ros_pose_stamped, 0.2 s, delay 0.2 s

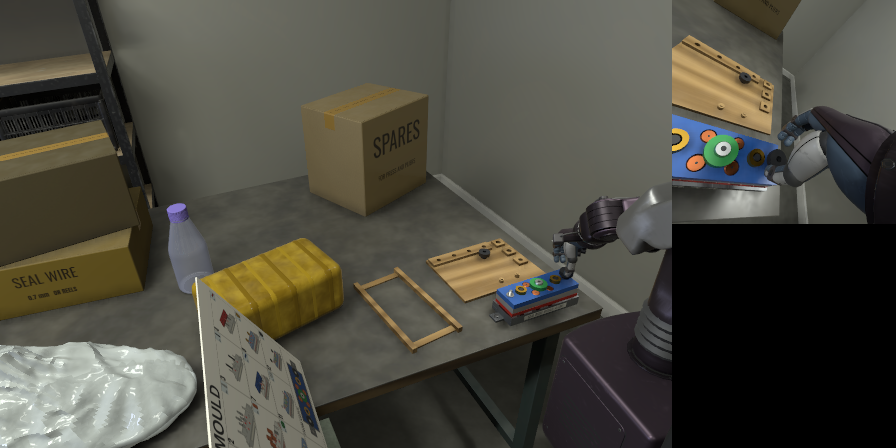R 479 -206 92, 1 0 -100, 97 -26 1, 37, tips 14 14 104, 19 64 105, 6 63 105, -8 34 55, -18 33 50. Base. Camera -256 405 741, 84 -14 -52, -20 -98 -7
pose: {position: {x: 0.4787, y: -0.2056, z: 0.0917}, orientation: {x: 0.793, y: 0.609, z: 0.006, w: 0.004}}
gripper: {position: 0.0366}
thumb: {thumb_x: 0.0136, thumb_y: 0.0144, thumb_z: 0.1041}
index: {index_x: 0.0190, index_y: 0.0642, index_z: 0.1053}
middle: {middle_x: 0.0056, middle_y: 0.0631, middle_z: 0.1052}
ring: {ring_x: -0.0080, ring_y: 0.0342, ring_z: 0.0552}
little: {little_x: -0.0182, little_y: 0.0333, little_z: 0.0495}
base: {forward: 0.0000, left: 0.0000, turn_left: 0.000}

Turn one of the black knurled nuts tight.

pose: {position: {x: 0.4782, y: -0.2069, z: 0.0982}, orientation: {x: 0.733, y: 0.680, z: 0.004, w: 0.006}}
gripper: {position: 0.0353}
thumb: {thumb_x: 0.0122, thumb_y: 0.0156, thumb_z: 0.1041}
index: {index_x: 0.0202, index_y: 0.0630, index_z: 0.1053}
middle: {middle_x: 0.0048, middle_y: 0.0634, middle_z: 0.1049}
ring: {ring_x: -0.0080, ring_y: 0.0334, ring_z: 0.0553}
little: {little_x: -0.0174, little_y: 0.0325, little_z: 0.0501}
